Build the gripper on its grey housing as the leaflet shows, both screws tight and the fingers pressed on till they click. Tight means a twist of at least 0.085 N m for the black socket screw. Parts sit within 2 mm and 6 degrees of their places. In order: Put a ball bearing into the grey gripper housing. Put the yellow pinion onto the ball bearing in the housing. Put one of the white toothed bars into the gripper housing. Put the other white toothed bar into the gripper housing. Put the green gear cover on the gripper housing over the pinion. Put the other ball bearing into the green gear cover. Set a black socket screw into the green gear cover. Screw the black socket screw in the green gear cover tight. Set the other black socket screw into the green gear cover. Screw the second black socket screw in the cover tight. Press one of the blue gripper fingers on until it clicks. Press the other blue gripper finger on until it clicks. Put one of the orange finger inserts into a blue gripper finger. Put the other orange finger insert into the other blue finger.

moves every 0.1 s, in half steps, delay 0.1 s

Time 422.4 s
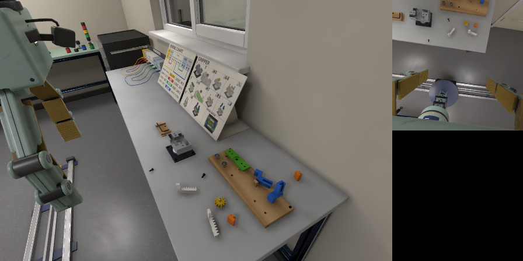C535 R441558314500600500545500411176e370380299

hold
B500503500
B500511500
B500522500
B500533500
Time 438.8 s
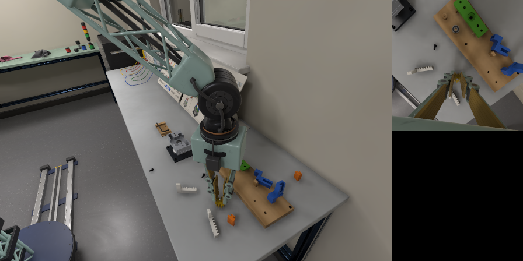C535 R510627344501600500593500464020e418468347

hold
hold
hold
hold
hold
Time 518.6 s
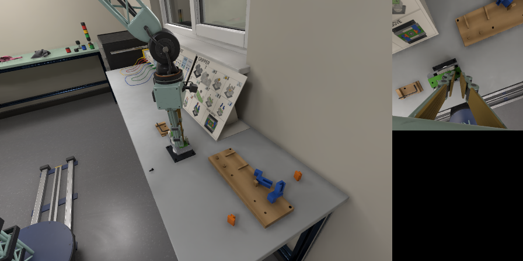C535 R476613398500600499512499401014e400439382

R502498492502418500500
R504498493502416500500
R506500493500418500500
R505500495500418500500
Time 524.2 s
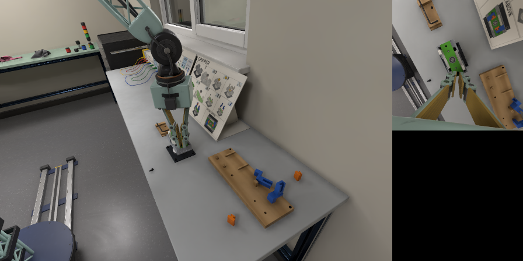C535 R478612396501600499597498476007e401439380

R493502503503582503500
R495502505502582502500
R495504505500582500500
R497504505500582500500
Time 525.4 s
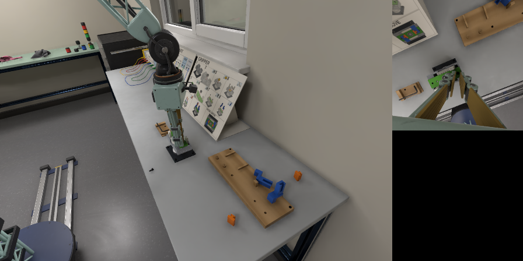C535 R476613398500600500502500400014e400439382

R502500492500420500500
R501500494500418500500
R504500493500418500500
R505500495500418500500
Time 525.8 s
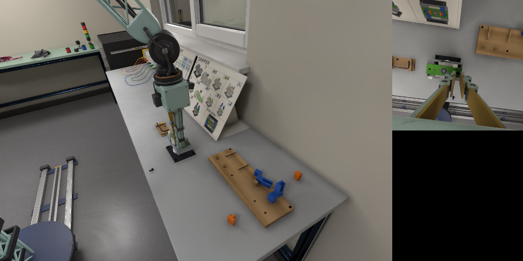C535 R477613397500600500564500423014e401439381

R505500495500418500500
R507500495500418500500
R507500495500418500500
R509500498500418500500
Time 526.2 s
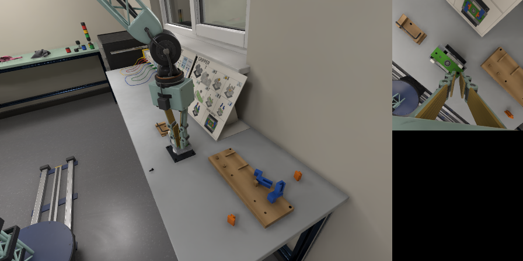C535 R478613396500600500594500467014e401440380

R508500500500420500500
R508500502500420500500
R508500502500424500486
R504500501500454500500
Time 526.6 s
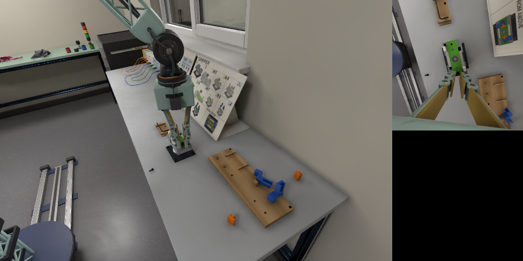C535 R480613396500600500597500525013e402441380

R500500500500492500500
R496500499500536500500
R494500499500568500500
R492500498500580500500
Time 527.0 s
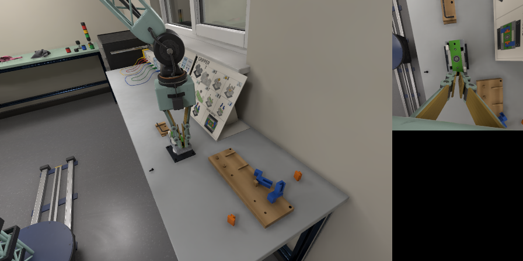C535 R479613396500600500600500507008e402441380

R492500500500582500500
R493500503500582502500
R493500503500582502500
R495500505500580502500
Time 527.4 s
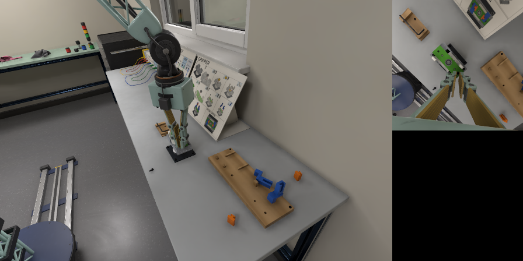C535 R477613396500600499585499448008e401440381

R495500505502580500500
R497500505502582500500
R497500505502582500500
R499500506502582500500
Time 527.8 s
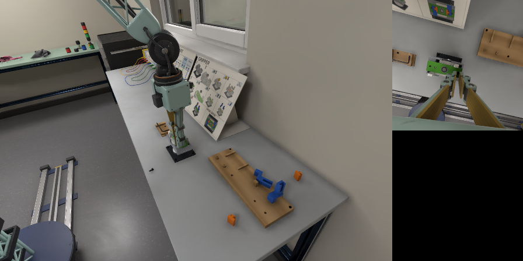C535 R476613398500600499541499409008e400439382

R499500506502582500500
R501500506502576500510
R501500504502546500505
R500500500502508500500
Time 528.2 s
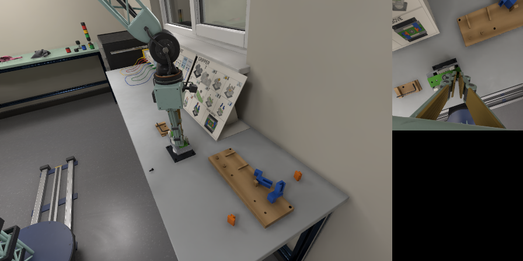C535 R476613399500600499491499400011e400440382

R501500496502464500500
R499502494500434500500
R502500492500420500500
R502500492500416500500
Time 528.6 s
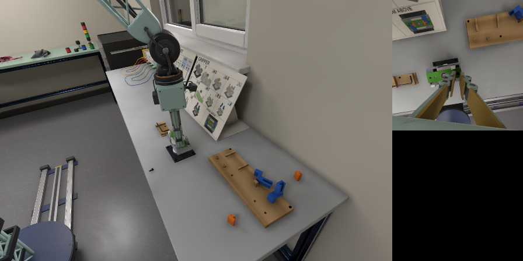C535 R476613398500600499531500405013e400439381

R504500493500418500500
R503500495500418500500
R505500495500418500500
R507502495500418500500
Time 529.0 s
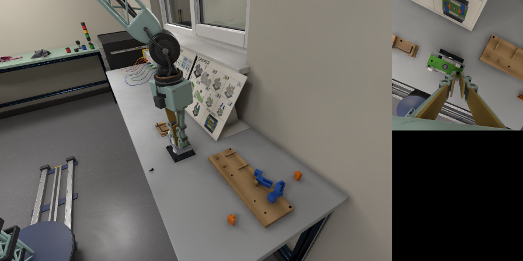C535 R477613396500600500580500440013e401440380

R507500495500418500500
R507500497500418500500
R508500500500418500500
R510500500500420500500
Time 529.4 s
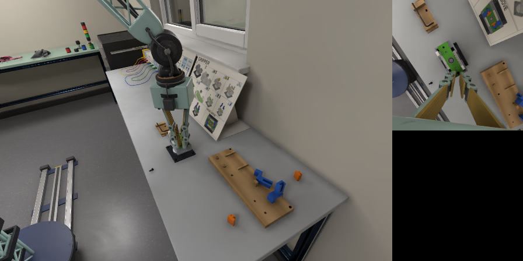C535 R478613396500600500600500497013e401440380

R508500502500426500487
R504500501500454500500
R500502500500492500500
R496500499500536500500
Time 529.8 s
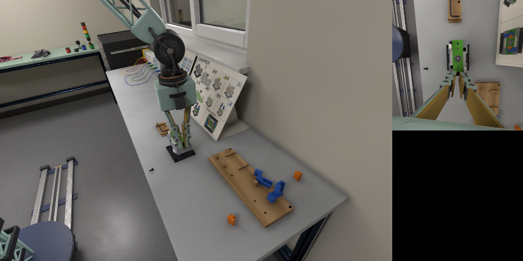C535 R480613396500600500595500530009e402441380

R494500499500568500500
R492500500500580500500
R492500500500582500500
R493500503500582502500
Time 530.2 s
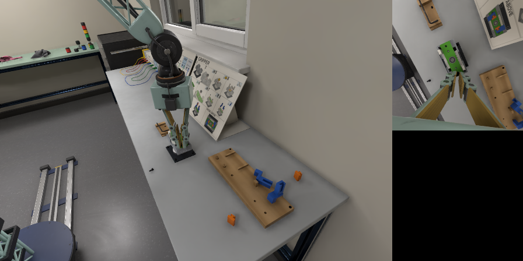C535 R478613396501600500597499477008e401440380

R493500503500582502500
R495500505502582502500
R495500505502582500500
R497500505502580500500
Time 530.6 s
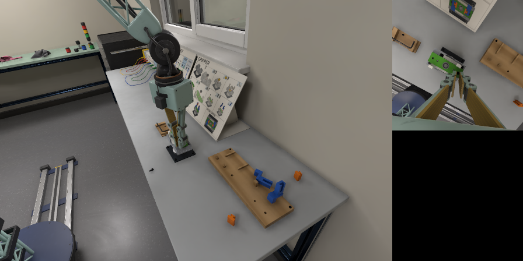C535 R477613397500600499566499425008e401439381

R497500505502580500500
R499500506502582500500
R498500508502582500500
R501500506502576500500
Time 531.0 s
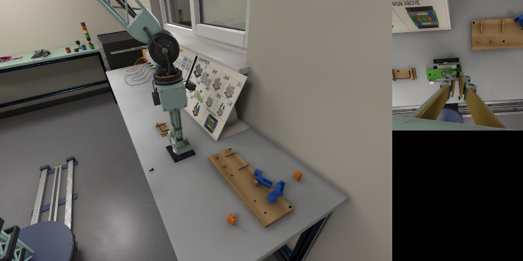C535 R476613398500600499511499401008e400439382

R501500504502548500500
hold
hold
hold
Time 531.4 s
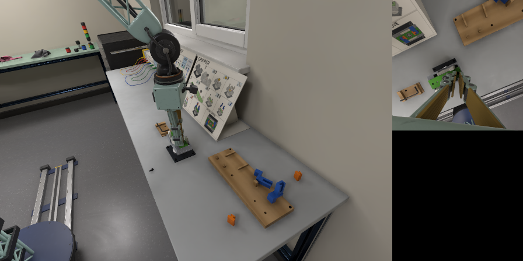C535 R476613399499600500490500400008e400440382

R502500498500498500510
R500500498500490500505
R501500496500462498500
R499502494500434500500
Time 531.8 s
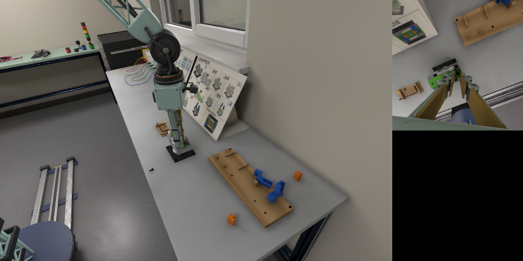C535 R476613399500600500502500400014e400439382

R502502492500420500500
R504500493500418500500
R502500492500418500500
R503502495500418500500
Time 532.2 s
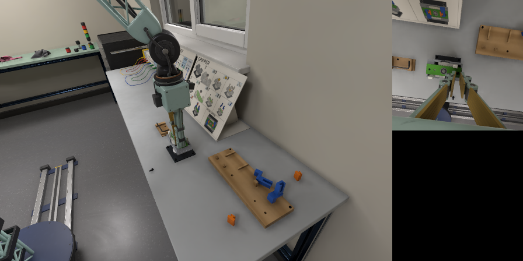C535 R477613397500600500558500419014e401440380

R505502495500418500500
R507500495500418500500
R507500497500418500500
R507500497500420500500
